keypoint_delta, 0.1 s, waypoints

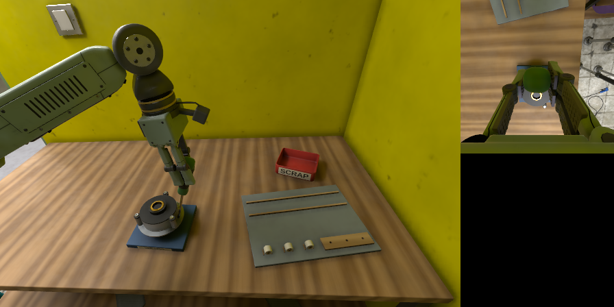R -114 303 364, 13 99 -2, -12 0 -99, 32. Base. Camera 511, -3 58 81, 100 6 0

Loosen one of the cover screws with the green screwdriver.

R490497502490502497491502506 B500500500
